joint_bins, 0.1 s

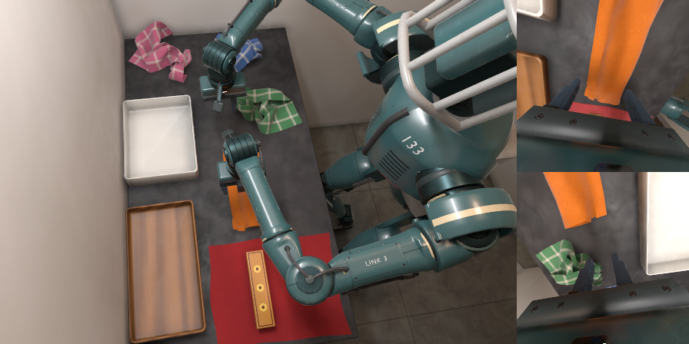R joints 94 53 -99 103 93 -86 -41, 449 -250 128, -5 -1 -100, 100 0 -6, 33. L joints 80 11 -85 88 -98 93 -13, 434 -17 103, -4 0 -100, -100 -1 4, 80. Torso joints 321. Camera 511 372 1063, -12 -40 -91, -99 15 6

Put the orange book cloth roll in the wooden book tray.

128 128 128 128 128 128 128 77 128 128 128 128 128 128 128 184 128
